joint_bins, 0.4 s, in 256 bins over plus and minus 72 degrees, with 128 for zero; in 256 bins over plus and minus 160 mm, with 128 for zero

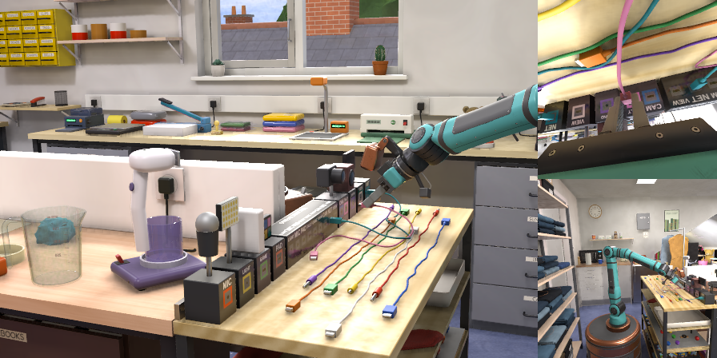R joints 12 -9 120 39 35 -56, 682 -53 62, 67 22 -71, -32 95 0, 16. Base. Camera -344 1385 471, 68 -70 -19, -72 -69 -3

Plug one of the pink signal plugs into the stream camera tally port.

127 129 128 130 126 125 0 128 128 128
